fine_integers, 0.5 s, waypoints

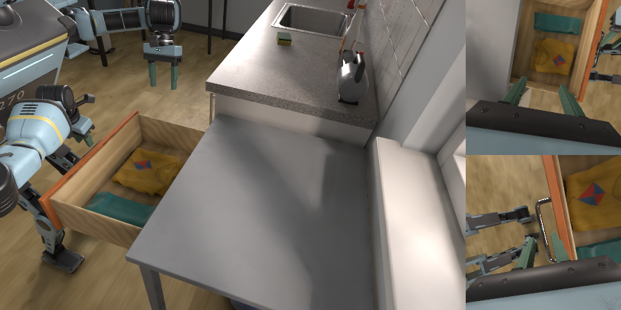R 283 0 791, -8 27 -96, 100 -1 -8, 32. L 493 180 961, 9 -31 -95, -99 1 -10, 64. Base. Camera 931 -570 1437, -17 72 -67, 95 30 8
28267,28,79096,-20585,-20154,-1992,3172,49311,18009,96077,20651,-21199,4368,6404,0,0,0

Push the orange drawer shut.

27498,525,72418,-20924,-20852,-3302,3172,49290,18010,96085,20656,-21200,4359,6404,3,-1,0
